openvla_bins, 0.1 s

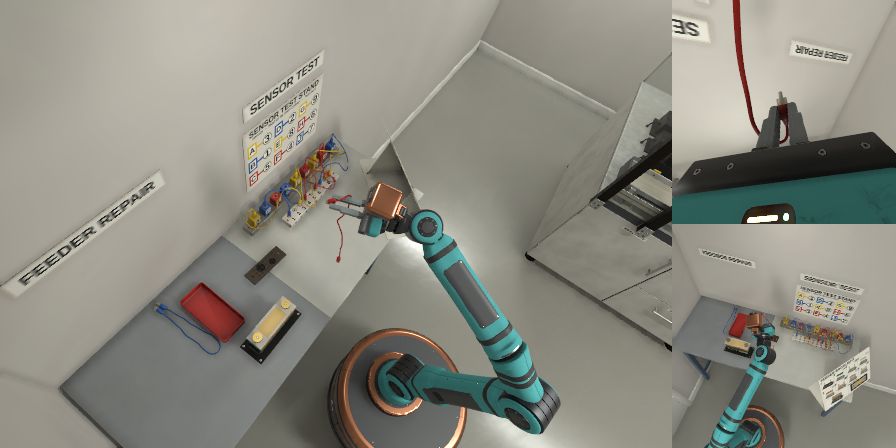R -1 -53 941, -96 -27 -3, -26 95 -16, 12. Camera 1339, 15 -51 -85

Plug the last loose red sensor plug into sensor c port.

135 133 149 121 133 131 0
